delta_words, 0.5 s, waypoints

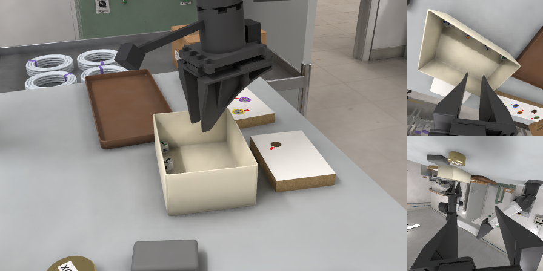R -237 238 257, 34 26 90, -90 37 23, 75. L -8 289 560, 9 100 0, -47 5 88, 28. Camera 363, -1 49 87, 100 1 0

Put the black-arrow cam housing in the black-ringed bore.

R right 0 L left 43 down 41 near 11 cw 19 tipleft 7
